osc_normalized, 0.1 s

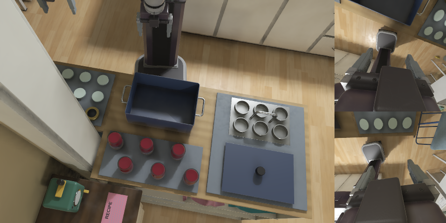R 274 -390 301, 0 0 -100, 0 -100 0, 94. L 348 -32 284, 0 0 -100, 0 -100 0, 94. Base. Camera 1009 -9 1080, -39 3 -92, -2 100 4

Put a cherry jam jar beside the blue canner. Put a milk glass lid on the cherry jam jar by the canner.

[0.007, 0.001, -0.001, 0.000, 0.000, 0.000, -1.00, 0.006, 0.001, -0.002, 0.000, 0.000, 0.000, -1.00, 0.155, 0.051, -0.048]
